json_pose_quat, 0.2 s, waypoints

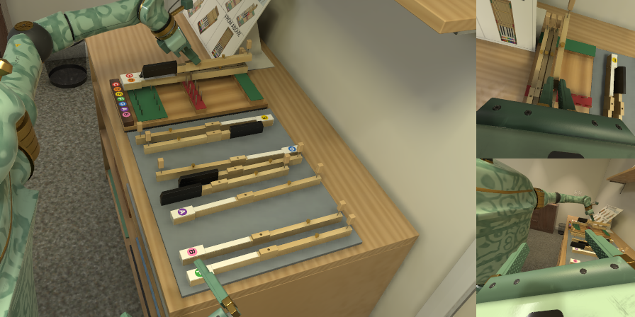R 395 -62 241, -41 91 -7, 83 41 38, 110. L 479 736 123, 61 17 -78, 26 -97 0, 11. Base. Camera 399 -382 814, 16 71 -69, 99 -12 10
{"right": {"position": [0.395, -0.062, 0.241], "rotation": [0.489, -0.268, -0.681, -0.474], "gripper": 0.110}, "left": {"position": [0.479, 0.736, 0.123], "rotation": [0.044, -0.934, -0.124, -0.331], "gripper": 0.011}, "base": [0.000, 0.000, 0.000]}

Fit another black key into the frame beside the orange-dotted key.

{"right": {"position": [0.395, -0.061, 0.241], "rotation": [0.489, -0.268, -0.680, -0.475]}, "left": {"position": [0.477, 0.740, 0.115], "rotation": [0.048, -0.931, -0.123, -0.339], "gripper": 0.000}, "base": [0.000, 0.000, 0.001]}
